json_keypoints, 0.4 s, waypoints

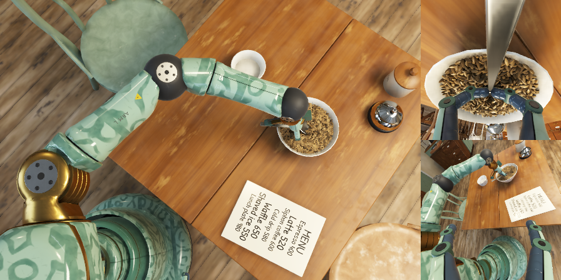R 322 -42 326, 24 72 -65, 69 -60 -41, 83, tips 0 -50 96, 0 49 97. L 566 270 53, 28 -2 -96, 6 100 0, 1, tips 0 5 85, 0 -7 84. Camera 335 49 896, 2 24 -97, 99 -11 -1
{"right": {"points": [292.6, -128.7, 403.4, 286.5, -10.9, 347.2, 357.4, -72.8, 304.7], "thumb": [0.0, -49.5, 96.4], "index": [0.0, 49.0, 96.9]}, "left": {"points": [531.9, 272.6, 168.0, 566.4, 280.8, 52.8, 565.0, 259.5, 52.9], "thumb": [0.0, 5.5, 84.6], "index": [0.0, -6.8, 84.5]}}

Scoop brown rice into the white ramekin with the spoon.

{"right": {"points": [292.8, -128.8, 403.3, 286.7, -11.0, 347.1, 357.6, -72.9, 304.6]}, "left": {"points": [516.4, 273.2, 157.5, 573.2, 279.7, 51.5, 572.0, 259.8, 51.5], "thumb": [0.0, 0.5, 80.6], "index": [0.0, 0.1, 79.7]}}
